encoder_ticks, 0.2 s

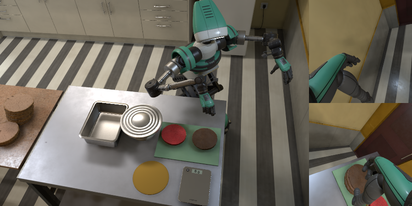R joints 57 78 -27 129 -118 89 -127, 470 -314 161, 8 -4 -100, 97 -22 8, 32, tips 16 14 111, 16 77 109, 6 44 74, -10 40 67, -22 39 60. L joints 100 42 -60 96 65 -97 46, 572 168 248, 0 0 -100, -100 0 0, 96, tips 15 12 123, 21 -106 124, 4 -106 125, -13 -107 122, -28 -104 102. Torso joints 222. Base. Camera 1297 -1114 1566, -59 30 -75, 55 83 -9
2698,2937,1742,3516,706,3066,607,32,16,14,111,16,77,109,6,44,74,-10,40,67,-22,39,60,3191,2525,1368,3140,2789,942,2567,96,15,12,123,21,-106,124,4,-106,125,-13,-107,122,-28,-104,102,222,0,0,2048

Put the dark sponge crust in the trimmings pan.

2650,2960,1717,3536,634,3033,684,25,17,19,107,17,74,108,6,43,75,-10,40,66,-21,39,59,3191,2525,1368,3140,2789,942,2567,96,15,12,123,21,-106,124,4,-106,125,-13,-107,122,-28,-104,102,222,0,0,2048
